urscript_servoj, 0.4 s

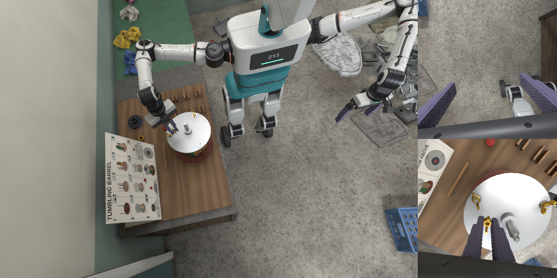R joints 73 110 -61 111 -73 94 -22, 292 -508 253, 11 12 -99, -46 89 6, 15. L joints -34 131 32 107 120 -72 36, 428 311 241, 0 0 -100, 0 -100 0, 128. Torso joints 391. Base. Camera 785 -353 1163, -41 0 -91, 21 97 -10
servoj([1.2774, 1.9119, -1.0568, 1.9370, -1.2790, 1.6383, -0.3884]) # right
rq_move(226) # right
servoj([-0.6010, 2.2932, 0.5628, 1.8743, 2.0931, -1.2616, 0.6303]) # left
rq_move(0) # left
set_torso([0.391])
set_base([0.000, 0.000, 0.0000])

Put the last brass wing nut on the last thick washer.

servoj([1.2782, 1.7161, -1.0245, 1.9865, -1.2504, 1.5848, -0.6377]) # right
rq_move(255) # right
servoj([-0.6002, 2.2921, 0.5625, 1.8751, 2.0931, -1.2616, 0.6303]) # left
set_base([0.000, 0.000, 0.0003])
